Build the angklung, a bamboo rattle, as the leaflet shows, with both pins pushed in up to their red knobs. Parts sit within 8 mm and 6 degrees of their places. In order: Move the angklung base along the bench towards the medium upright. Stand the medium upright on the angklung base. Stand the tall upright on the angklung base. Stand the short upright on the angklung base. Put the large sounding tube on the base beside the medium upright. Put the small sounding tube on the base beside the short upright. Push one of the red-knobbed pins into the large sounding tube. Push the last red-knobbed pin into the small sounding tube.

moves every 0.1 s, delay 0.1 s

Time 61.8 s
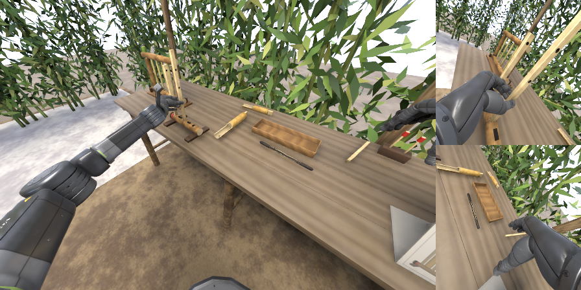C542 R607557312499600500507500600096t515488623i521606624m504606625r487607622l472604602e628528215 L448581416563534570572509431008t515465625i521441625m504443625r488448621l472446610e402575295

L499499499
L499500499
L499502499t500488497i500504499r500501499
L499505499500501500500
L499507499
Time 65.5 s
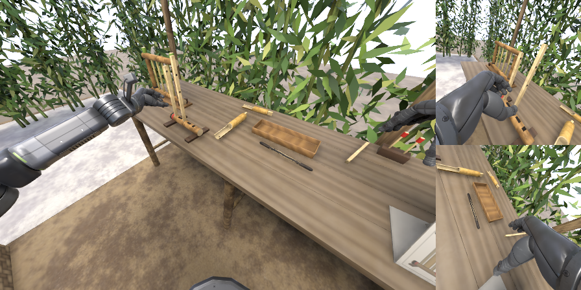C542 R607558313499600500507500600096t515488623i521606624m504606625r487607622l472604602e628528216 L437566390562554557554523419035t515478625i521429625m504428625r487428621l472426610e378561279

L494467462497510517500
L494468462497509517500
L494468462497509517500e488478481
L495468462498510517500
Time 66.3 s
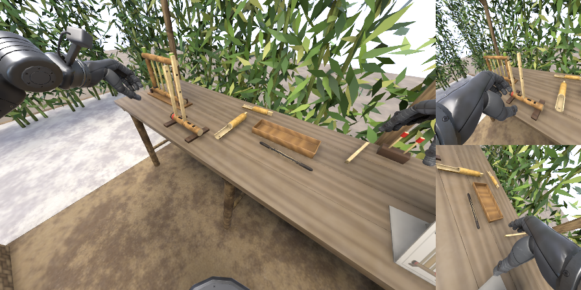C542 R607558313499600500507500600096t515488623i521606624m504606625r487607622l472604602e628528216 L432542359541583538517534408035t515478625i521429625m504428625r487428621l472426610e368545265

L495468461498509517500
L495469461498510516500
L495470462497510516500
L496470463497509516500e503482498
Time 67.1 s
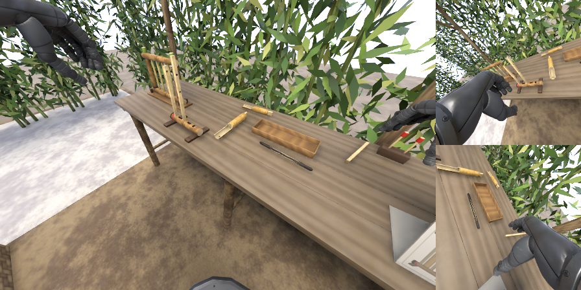C542 R607558313499600500507500600096t515488623i521606624m504606625r487607622l472604602e628528216 L427520329509596526480528406035t515478625i521429625m504428625r487428621l472426610e368533261

L499495494499502503500
hold
hold
hold
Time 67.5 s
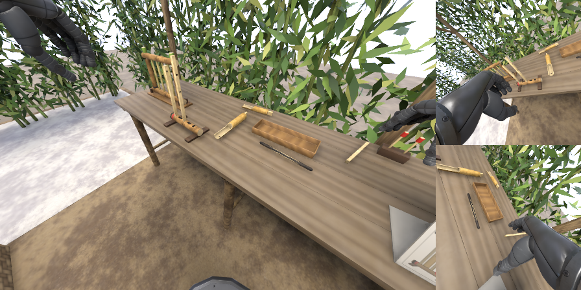C542 R607558313499600500507500600096t515488623i521606624m504606625r487607622l472604602e628527216 L427518327506597525476526406035t515478625i521429625m504428625r487428621l472426610e369531261

hold
hold
L500499500
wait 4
R500499499
R502498498501501501500
R503497497
R505497496501502502500e501505496
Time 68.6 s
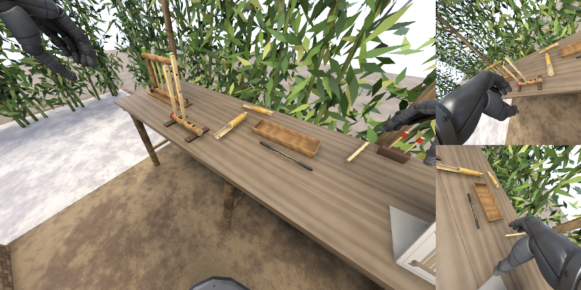C542 R607557313499600500507500600096t515488623i521606624m504606625r487607622l472604602e628528216 L427518327506597525477526406035t515478625i521429625m504428625r487428621l472426610e369530261

R506497495501502502500e501505495
R506497495502503503500e502509495
R507496494502503503500e503512494 L500499499
R507497494502503503500e503513496
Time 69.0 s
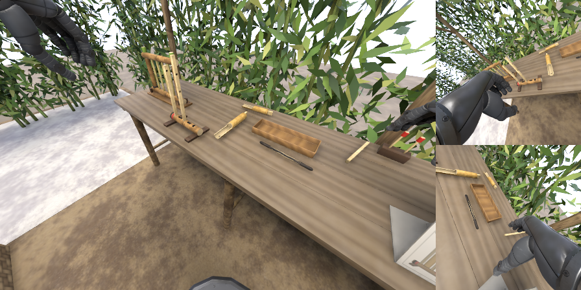C542 R609556311495600502510498599096t515488623i521606624m504606625r487607622l472604602e629531213 L427518327506597525477526406035t515478625i521429625m504428625r487428621l472426610e369530261

R506497495502503504500e504517496
R505497496503502505500e503516497
R503497496503502505500e503518498
R502497497503501505500e503519501
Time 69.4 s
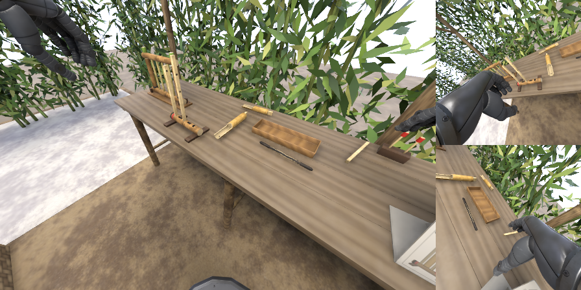C542 R612555310490599506514495599096t515488623i521606624m504606625r487607622l472604602e630538212 L427518327506597525477526406035t515478625i521429625m504428625r487428621l472426610e369530261

R499497499503501505500e503519503
R497496501503500505500e503520507
R494495502502499505500e502519511
R491493504503498504500
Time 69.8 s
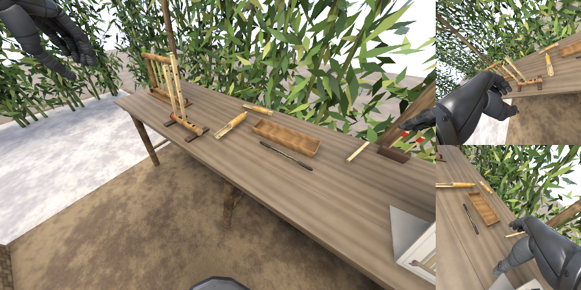C542 R611554310483598511515492598096t515488623i521606624m504606625r487607622l472604602e632545213 L427518327506597525477526406035t515478625i521429625m504428625r487428621l472426610e369530261

R488493506503497504500e502517516
R485490507503497503500e501516521 Le500499498
R483488508503496502500e500512524
R480484509503495501500e499506526
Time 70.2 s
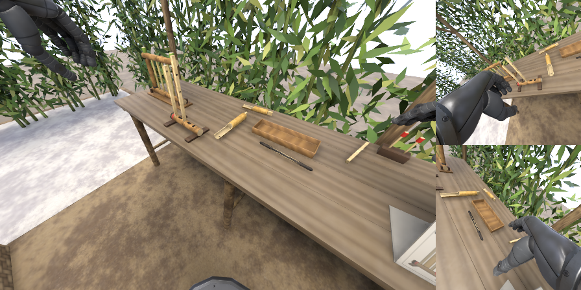C542 R607552312477596514513489599096t515488623i521606624m504606625r487607622l472604602e632552219 L427518327506597525477526406035t515478625i521429625m504428625r487428621l472426610e369530261

R478482509503495500500e498502526
R478481508503495499500e497497525
R476479507503495498500e497495523
R477477506503495497500e496491523
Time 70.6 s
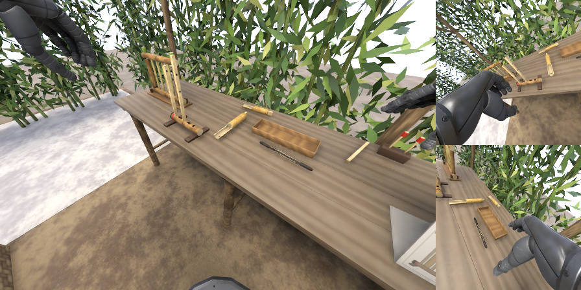C542 R598545316476596516506485599096t515488623i521606624m504606625r487607622l472604602e631554229 L427518327506597525477526406035t515478625i521429625m504428625r487428621l472426610e369530261

R477476504503495496500e495488523
R478476503503496495500e495486520
R479477502503497495500e495485517
R480476501503497494500e495485516
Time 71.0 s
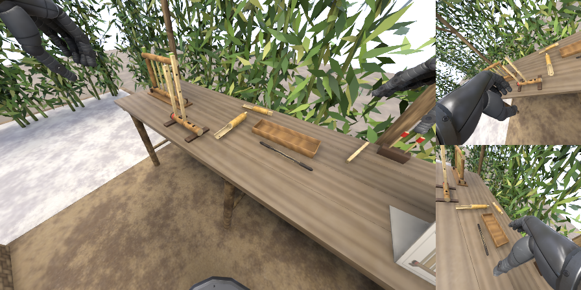C542 R589536318480596518498481598096t515488623i521606624m504606625r487607622l472604602e630549238 L427518327506597525477526406035t515478625i521429625m504428625r487428621l472426610e369530261

R482477499503497494500e494483515
R484478498503498494500e495483512
R485480497503499495500e495483508 Le500499499
R487482497503499495500e495484506
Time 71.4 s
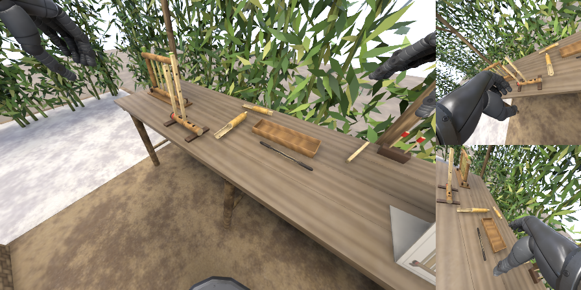C542 R582527319488597521493478597096t515488623i521606624m504606625r487607622l472604602e627542244 L427518327506597525477526406035t515478625i521429625m504428625r487428621l472426610e369530261

R489484497502499495500e495486506
R491485497502500496500e496486503
R493489497502500497500
R495491497502500497500
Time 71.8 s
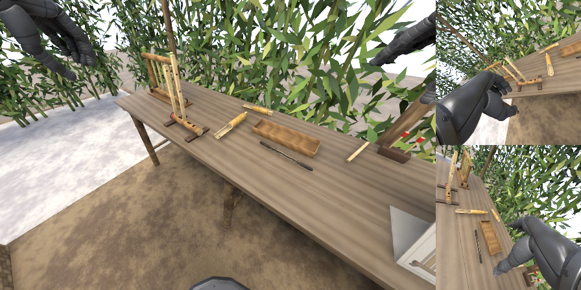C542 R578521318494597524490475596096t515488623i521606624m504606625r487607622l472604602e625536246 L427518327506597525477526406035t515478625i521429625m504428625r487428621l472426610e369530261

R497494497
hold
hold
hold
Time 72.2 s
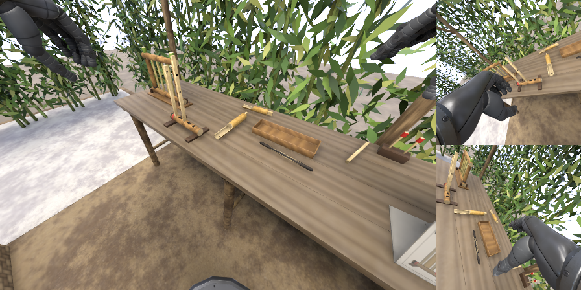C542 R576518317497597526490474596096t515488623i521606624m504606625r487607622l472604602e624534247 L427518327506597525477526406035t515478625i521429625m504428625r487428621l472426610e369530261

hold
hold
R500498498
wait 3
B503502502
B511506508
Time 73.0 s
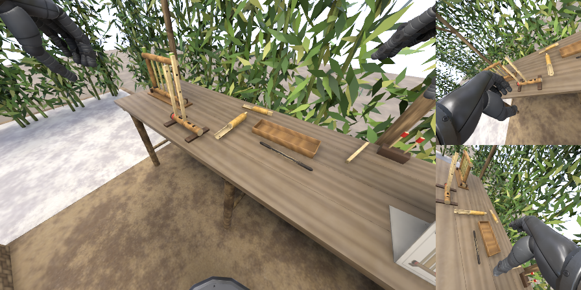C542 R576518317497597526490474596096t515488623i521606624m504606625r487607622l472604602e624534247 L427518327506597525477526406035t515478625i521429625m504428625r487428621l472426610e369530261

B523513518
B535521527
B544527534
B549530538
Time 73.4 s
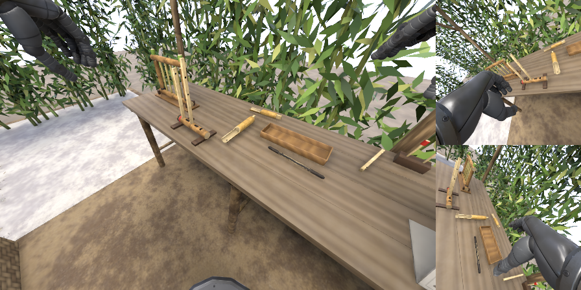C542 R576518318496596527490473596096t515488623i521606624m504606625r487607622l472604602e623534250 L427517327505596526476526406035t515478625i521429625m504428625r487428621l472426610e367530263

B550530540
B547528537
B541525533
B532520526
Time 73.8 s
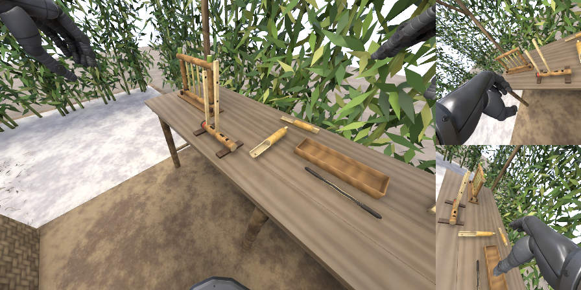C543 R576518317497597525490474596096t515488623i521606624m504606625r487607622l472604602e625534246 L427518327506597525477525406035t515478625i521429625m504428625r487428621l472426610e369530260

B521512516
B508505506
hold
hold
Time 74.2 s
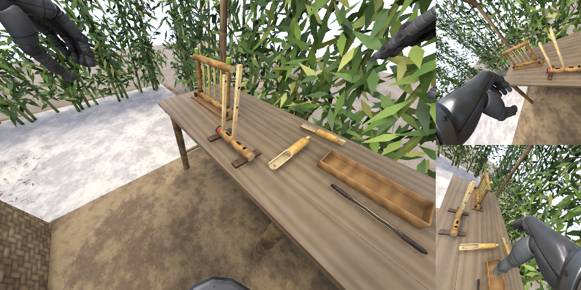C543 R577518316497597525490474596096t515488623i521606624m504606625r487607622l472604602e626534245 L427518326506597525477525406035t515478625i521429625m504428625r487428621l472426610e370530259

hold
hold
hold
hold
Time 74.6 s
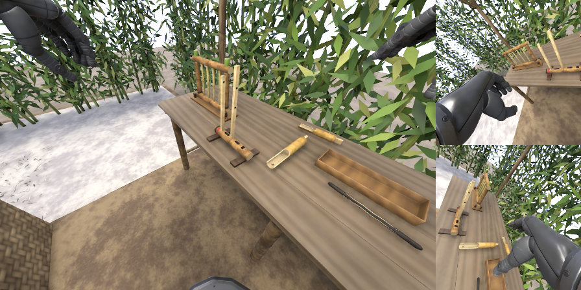C542 R576518317497597526490474596096t515488623i521606624m504606625r487607622l472604602e624534248 L427518327506597525477526406035t515478625i521429625m504428625r487428621l472426610e369530261

hold
hold
R504501499500502500500t500505501i500495501m500494500r500495500l500496502
R508504501500504501500t500511501i500489501m500489500r500489500l500492504
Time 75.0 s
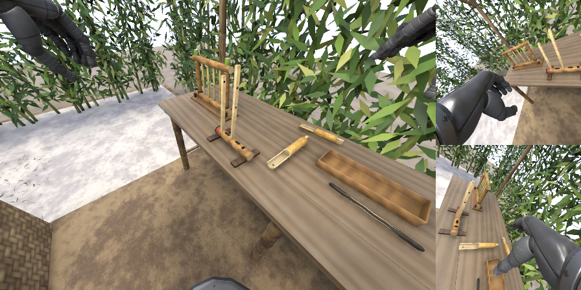C542 R576518317497597526490474596096t515488623i521606624m504606625r487607622l472604602e624534247 L427518327506597525477526406035t515478625i521429625m504428625r487428621l472426610e369530261

R516509503499509502500t500511501i500488501m500488500r500488500l500493504
R524513504499513503500t500512500i500488500m500488500r500488500l500495502
R531516506499517504500t500512500i500489500m500488500r500488500l501494503 L500499499
R535518506500519505500t500512500i500489500m500488500r500488500l501492503
